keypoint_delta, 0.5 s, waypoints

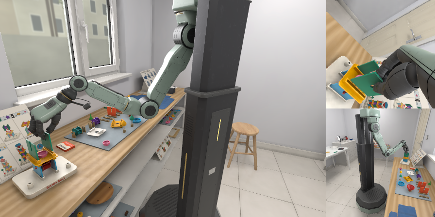R -494 383 669, -37 92 12, -52 -9 -85, 0, tips 19 46 149, 31 64 150, 8 65 149, -13 51 67. Base. Camera 595, 1 35 94, 100 -4 0

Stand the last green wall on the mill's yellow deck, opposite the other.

R501505501503500505497499498t502512496i498493497m499494497r500499501 B500500500
